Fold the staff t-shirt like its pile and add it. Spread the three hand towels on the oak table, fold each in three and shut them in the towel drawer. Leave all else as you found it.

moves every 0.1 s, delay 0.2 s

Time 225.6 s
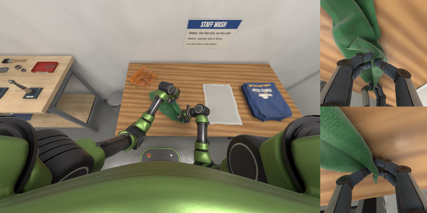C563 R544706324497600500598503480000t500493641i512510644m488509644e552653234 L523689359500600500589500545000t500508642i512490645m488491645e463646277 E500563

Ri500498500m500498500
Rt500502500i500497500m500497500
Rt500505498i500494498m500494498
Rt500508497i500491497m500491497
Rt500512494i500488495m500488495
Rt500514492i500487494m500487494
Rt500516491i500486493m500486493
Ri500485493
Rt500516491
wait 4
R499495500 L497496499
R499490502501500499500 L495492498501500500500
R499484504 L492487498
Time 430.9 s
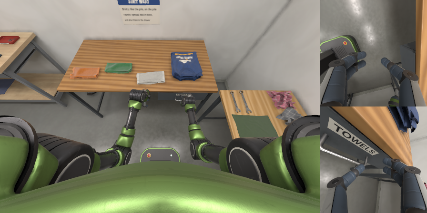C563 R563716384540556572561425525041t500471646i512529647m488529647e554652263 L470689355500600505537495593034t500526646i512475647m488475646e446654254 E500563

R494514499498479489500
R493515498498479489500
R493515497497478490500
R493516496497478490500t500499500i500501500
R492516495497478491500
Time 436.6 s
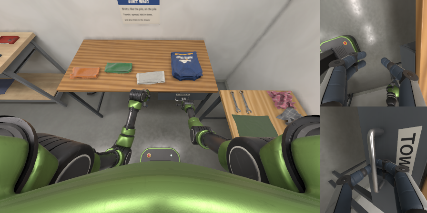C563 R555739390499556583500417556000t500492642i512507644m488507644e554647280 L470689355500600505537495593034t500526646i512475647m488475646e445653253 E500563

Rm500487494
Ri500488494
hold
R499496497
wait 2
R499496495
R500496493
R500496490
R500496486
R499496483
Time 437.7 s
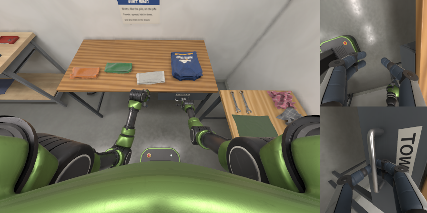C563 R555739390499556583500417556000t500493642i512506644m488506645e554647280 L470689355500600505537495593034t500526646i512475647m488475646e445653252 E500563

R499496480t500519490i500487493m500486493
R499496478
R499496478
R499496480
R500496482
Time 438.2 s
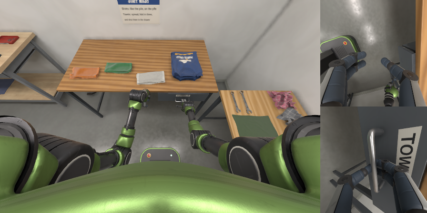C563 R555739385499556583500417556000t500493643i512506645m488506645e554649274 L470689354500600505537495593034t500526646i512475647m488475646e445653252 E500563

R500496485
R500496487
R500496489
hold
hold
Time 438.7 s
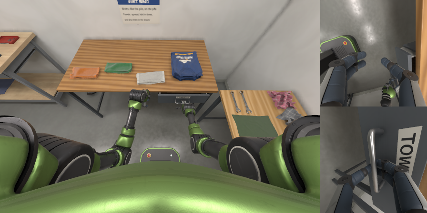C563 R555739381499556583500417556000t500493643i512506645m488506645e554651269 L470689355500600505537495593034t500526646i512475647m488475646e445653252 E500563

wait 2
R500496491
R500496487
R500496482
R500496478
R500497473
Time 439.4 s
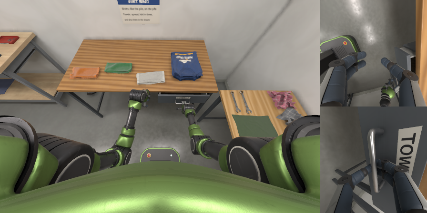C563 R555739380499556583500417556000t500493643i512506645m488506645e554651267 L470689354500600505537495593034t500526646i512475647m488475646e445653252 E500563

R500496469
R500497466
R500497464
R500497463
R500497462
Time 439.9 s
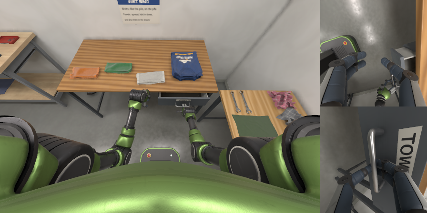C563 R555739372499556583500417556000t500493643i512506645m488506645e554653258 L470689355500600505537495593034t500526646i512475647m488475646e445653252 E500563

R500497461i500485493m500485493
R500497461
R500497461
R501497461
R501497462
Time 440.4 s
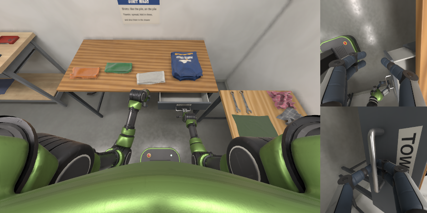C563 R555740360499556583500417556000t500494643i512507645m488506645e554654245 L470689355500600505537495593034t500526646i512475647m488475646e445653253 E500563

R501497462
R501497462
R501497461
R501497462
R501497464
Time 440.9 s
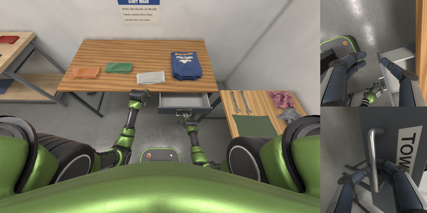C563 R555739346499556583500417556000t500493643i512506645m488506645e554653233 L471689355500600505537495593034t500526646i512475647m488475646e446653253 E500563

R501498468
R501498472
R501498476
R501497480
R501497484
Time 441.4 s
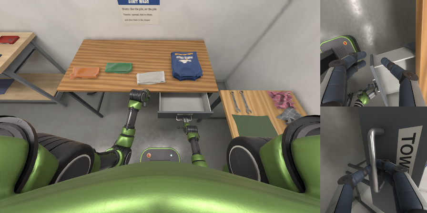C563 R555740335499556583500417556000t500493643i512506645m488506645e553651223 L471689355500600505537495593034t500526646i512475647m488475646e446653253 E500563

hold
hold
hold
hold
R501498490
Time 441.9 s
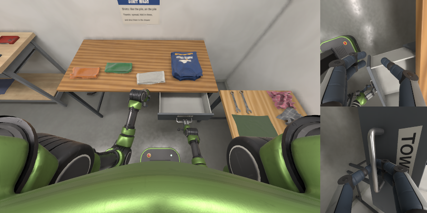C563 R555739332499556583500417556000t500493643i512506645m488506645e553650220 L471689355500600505537495593034t500526646i512475647m488475646e446653253 E500563

R501498486
R501498482
R500497480
R500497480
R500497480t500519490i500485492m500484492
R500498480
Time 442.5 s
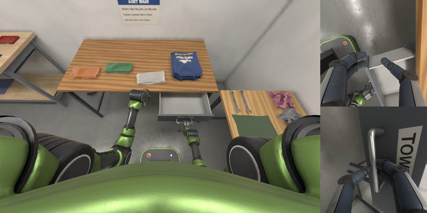C563 R555740329499556583500417556000t500494643i512506645m488506645e553650218 L471689355500600505537495593034t500526646i512475647m488475646e446653253 E500563

R500498482
R500497485
hold
hold
hold
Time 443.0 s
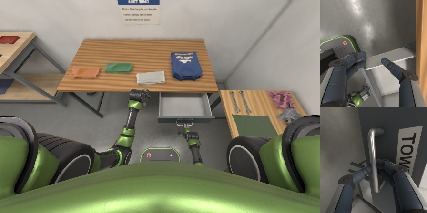C563 R555740324499556583500417556000t500494643i512506645m488506645e553648214 L470689355500600505537495593034t500526646i512475647m488475646e446653253 E500563

hold
R500497490
R500497487
R500498483
R500497480
R500497478
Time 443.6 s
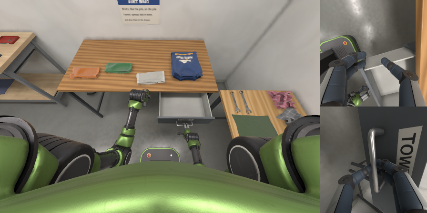C563 R555739323499556583500417556000t500494643i512506645m488506645e553648213 L470689355500600505537495593034t500526646i512475647m488475646e446653253 E500563

R500498478
R500498480
R500498482
R500497485
hold
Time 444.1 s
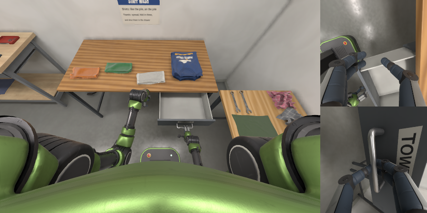C563 R555740317499556583500417556000t500494643i512506645m488506645e552646209 L470689355500600505537495593034t500526646i512475647m488475646e446653253 E500563

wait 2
Rt500514492i500488494m500488494
Rt500505498i500496498m500496498
Rt500499500i500501500m500501500
Rt500499500i500501500m500501500
Rt500501499i500499499m500499499
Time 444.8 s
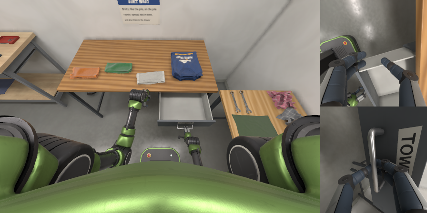C563 R555739316499556583500417556000t500493644i512507645m488507646e552645207 L470689355500600505537495593034t500526646i512475647m488475646e446653253 E500563

Rt500500499i500500499m500500499
Rt500498499i500502499m500502499
Rt500498499
Rt500498499i500501498m500501498
hold
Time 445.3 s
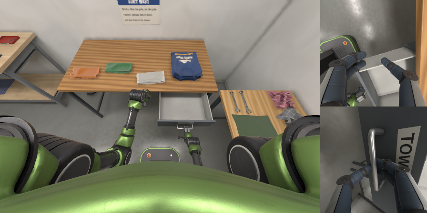C563 R555739315499556583500417556005t500489644i512511646m488511647e552645207 L470689355500600505537495593034t500526646i512475647m488475646e446653254 E500563

R500500497t500496501i500503499m500504499
Rt500495502i500505500m500505500
Rt500492501i500508500m500508500
Rt500493501i500507501m500506501
Rt500495501i500504501
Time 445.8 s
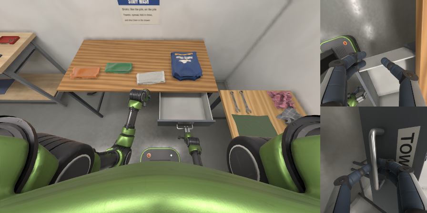C563 R555739315499556583500417556015t500485644i512516645m488517645e552645207 L470689356500600505537495593034t500526646i512475647m488475646e446653254 E500563

Rt500497501i500501501m500501501
R500499498t500495500i500503500m500503500
R500495491t500496500i500503500m500503500 L500499500
R500489483t500496500i500503500m500504500 L500499502t500501500
R499478482501500501500t500496500i500504500m500504500 L500499504
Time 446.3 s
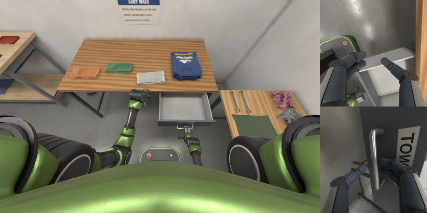C563 R555739314499556583500417556031t500476645i512523646m488523646e552645207 L470689356500600505537495593034t500526646i512475647m488475646e446654254 E500563

R498467486501501502500t500496500i500504500m500504500 L500500505499500500500i500499500m500499500
R496452492500503504500t500497500 L501500506
R494443497499505507500t500498500i500502500m500502500 L501500508499500501500m500499500
R491442503497508511500 L501500509499500501500
R490448509495511514500t500499500i500501500m500501500 L501500509498500501500t500501500i500499500m500499500
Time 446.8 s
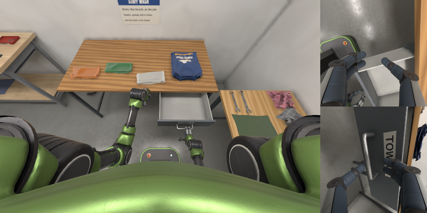C563 R555727309499556583503417556041t500470645i512528646m488528646e551640198 L471689358500600504537496593035t500527646i512474647m488475646e446653257 E500563

R488455517493513516500m500501500 L501500509
R487461522492514518500t500499500i500501500m500501500 L501499510
R487467525492514518500t500499500m500501500 L501500510499500500500
R487472526492514518500 L501500510499500500500t500501500i500499500m500499500
R488477525492515517500 L500500509498500500500
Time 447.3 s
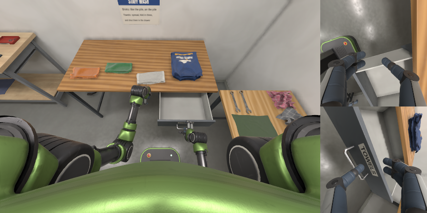C563 R550707314500563577530426560043t500469645i512530646m488530646e552639197 L471690362499600502537498593037t500528646i512474647m488474647e447653262 E500563

R488481524492516516500t500499500i500501500m500501500 L500500509
R489485522491517515500 L501499509499500501500
R489486521491517515500 L501499509499500501500t500501500i500499500m500499500
R490487521491518514500 L501499509
R490488521491518514500i500501500m500501500 L501500509499500500500
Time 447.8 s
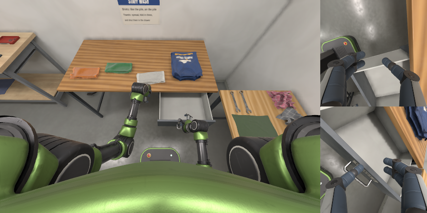C563 R546699323501572570556442559045t500468645i512530646m488531646e553646209 L471690366499600500537500593038t500528646i512473647m488473647e448651267 E500563

R490490522491518514500 L501500509499500500500
R490491522492518514500 L501500509498500500500t500501500i500499500m500499500
R491491522492518514500 L501499509
R491492522492518514500t500499500i500501500 L501499509499500501500
R491493522491518514500 L501500509499500501500
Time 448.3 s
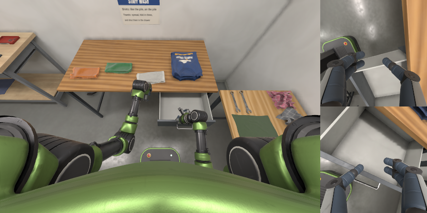C563 R542695332503581559580463547046t500468645i512531646m488531646e554651222 L472690370498600498537503593040t500529646i512472647m488472647e449650271 E500563

R490494523491518514500 L501500509t500501500i500499500m500499500
R490494524491519512500 L501500509499500500500
R490494524492521510500t500499500m500501500 L500500509498500500500
R490495525492521508500 L501500509
R489495525492522508500 L501500509i500499500m500499500
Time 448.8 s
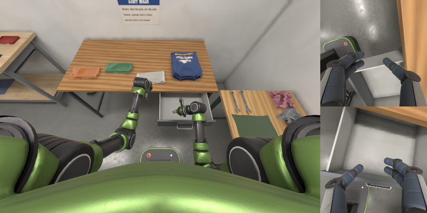C563 R537692343501589546596487524047t500467645i512532646m488531646e554653234 L472690374497600496537505593043t500530646i512471647m488471647e450649276 E500563

R489495525492522508500 L501500509499500501500
R489495525491522508500i500501500 L501499509t500501500
R489496526491521508500 L501499509498500501500
R490496527491521508500 L501499509t500501500i500499500m500499500
R490497527492521508500 L501499509
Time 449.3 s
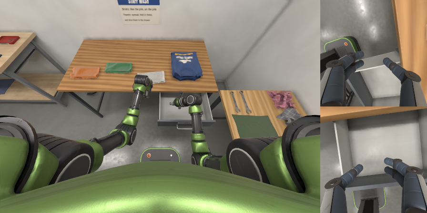C563 R533691353503594534600499494049t500467645i512532646m488532646e554654247 L472691378496600494537507592044t500531646i512470647m488470647e451647281 E500563

R490497527492522508500t500499500m500501500 L500500509499500500500t500501500m500499500
R490497526492522507500 L500500509499500500500
R490497526492522506500 L501500509t500501500i500499500m500499500
R490498526492522504500 L501500509499500500500
R489499527492522502500 L501499509499500501500t500501500m500499500
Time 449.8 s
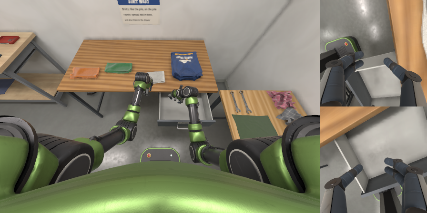C563 R529690364501598521593507463050t500466645i512533646m488533646e553653260 L473691382496600492537509592046t500532646i512469647m488469647e452644286 E500563

R489499527491523500500 L501499509498500501500
R489499527491523499500 L501500509i500499500m500499500
R490499527491523498500 L501500509
R490499527492523498500 L500500509499500500500t500501500m500499500
R490499527492523498500 L501499509499500500500
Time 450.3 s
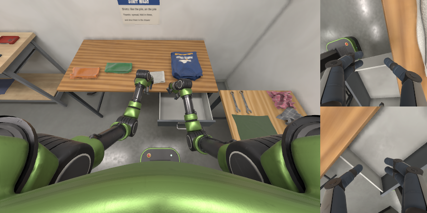C563 R524690375504600507576501434050t500466645i512533646m488533646e550650274 L473691386495599489537512592048t500533646i512468647m488468647e453642291 E500563

R490499526492522499500 L501499509
R491500525493520499500 L501500508499500500500
R492500521494518499500 L501499507499500500500i500499500
R494500517495514499500 L500500505
R495500512496511499500 L500499504
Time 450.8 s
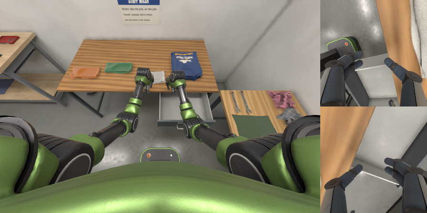C563 R520691386506600493551490415050t500466645i512533646m488533646e545643289 L474691390495599488537513592049t500534646i512468647m488468647e454639295 E500563

R497499507
hold
R500499500500501500500
hold
hold
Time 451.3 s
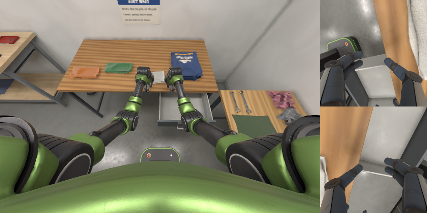C563 R519691390506599487541486410050t500466645i512533646m488533646e542638297 L474691392495599487537514592049t500534646i512467647m488468647e454637297 E500563

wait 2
B502500501
B508500502
B517500505
B525500507
B533500510
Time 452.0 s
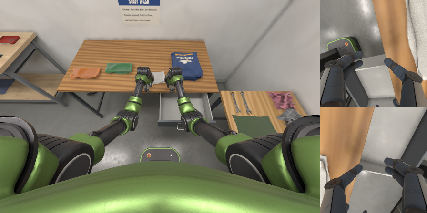C563 R519690391506599488540486410050t500466645i512533646m488533646e542638298 L474691392495599488537513592049t500534646i512467647m488468647e454637298 E500563

B540500512
B545500513
B548500514
B550500515
B551500515
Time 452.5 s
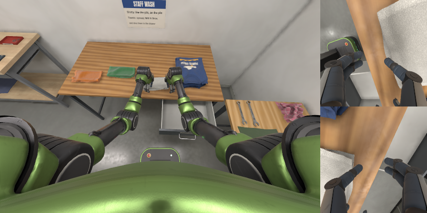C563 R519691391506599487540486410050t500466645i512533646m488533646e542638295 L474691392495599487537514592049t500534646i512467647m488468647e454637295 E500563

B550500515
B547501514
B542501513
B537500511
B531500509
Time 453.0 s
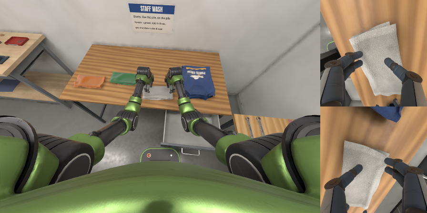C563 R519691390506599487540486410050t500466645i512533646m488533646e542638294 L474691391495599487537514592049t500534646i512467647m488468647e454637294 E500563

L501498497500500501500 B523500507
B514500505
hold
hold
hold
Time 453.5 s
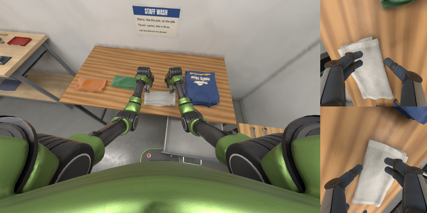C563 R519691389506599487540486410050t500466645i512533646m488533646e542638295 L474692390494599487537515592049t500534646i512467647m488468647e454637295 E500563

hold
hold
hold
hold
hold
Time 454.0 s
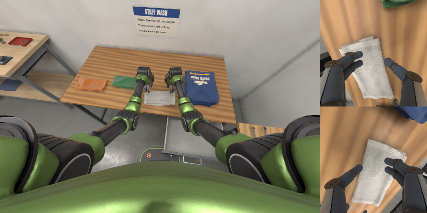C563 R519691391506599487540486410050t500466645i512533646m488533646e542638297 L474691392494599487537514592049t500534646i512467647m488468647e454637298 E500563

hold
R502502499 L501502498
R503506501 L502506500500501500500
R505512503 L503512500
R506516503500501500500 L504515501
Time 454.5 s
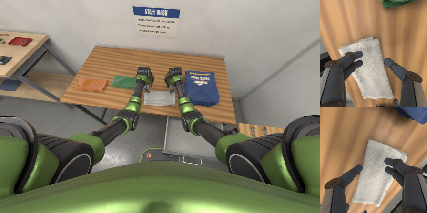C563 R519691390506599487540486410050t500466645i512533646m488533646e542638297 L474692392494599487537514592049t500534646i512467647m488468647e454637298 E500563

R506519502 L504518500500502500500
R505520501 L503518499
R503520500 L502519499
R502519500 L501518499
R501517499 L500516499
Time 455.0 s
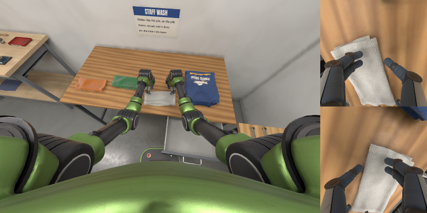C563 R521698392506599487540486409050t500466645i512533646m488533646e543637298 L475699392494599486539515591049t500534646i512467647m488468647e455636298 E500563

R500513499 L500512499t500499500i500501500m500501500
R500508498t500505499i500497500m500497500 L500507498t500496499i500503499m500503499
R500504497499500500500t500503500 L500503497t500497500i500504500m500503500
R500501496t500505500i500496500m500496500 L500501496499500500500t500493499i500506499m500505499
R500500496498500499500t500512497i500490498m500490498 Lt500498500i500503500m500502500
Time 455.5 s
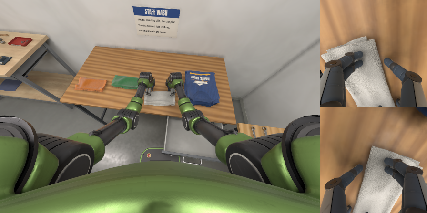C563 R521704392506599487540486409047t500468645i512532646m488532646e543637298 L475704392494599487539515591046t500532645i512468646m488469646e455636299 E500563

R500500496t500520494i500484496m500484496 L500500497498500501500t500496500i500503500m500502500
R500500497498500499500t500523492i500480495m500480495 L499500497t500491498i500508499m500508499
R500500497t500517494m500484496 L499500496498500501500t500498501i500504501m500504501
R501499497498500499500t500507499i500492499m500491499 L499500496498500501500t500496499i500504499m500503500
R501499496498500499500t500499503i500498501m500497501 L500500496498500501500t500487496i500511497m500510498
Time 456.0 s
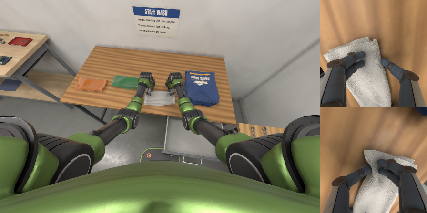C563 R521705391507599485539483410013t500487640i512517643m488517643e543637299 L475704391493599485539517590035t500525645i512473646m488473646e455636299 E500563

R501500496497500499500t500498503i500499501m500499501 L500501496497500501500t500477490i500518494m500517494
R500500496497500499500t500496503i500501501m500501501 L500500496497500501500t500479491i500518495m500517495
R500500497497500499500t500493503i500504502m500504502 L499500497497500501500t500486494i500514496m500514496
R500500496496500498500t500492504i500506503m500506503 L499500497497500501500t500492498i500509498m500509498
R501500496496500498500t500495502i500505502m500504502 L499500497497500502500t500491498i500509498m500509498
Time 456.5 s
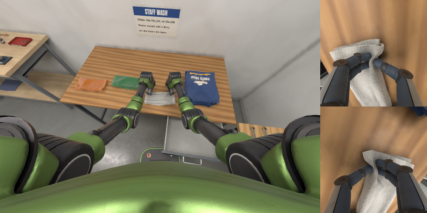C563 R522704390508598481539479410007t500488642i512512644m488513644e542636300 L475705390492598481539521590004t500508639i512487643m488486643e455635300 E500563

R501500496496500498500t500502500i500500501m500500501 L499500496496500502500m500509497
R500500497497500499500t500508497i500495499m500495499 Lt500492498i500508498m500509498
R500500498498500499500t500510496i500493498m500494498 L500500497498500501500t500494498i500506498m500507498
Rt500507498 Lt500497500i500504499m500505499
Rt500502500i500497500m500497500 Lt500499501i500502500m500503500
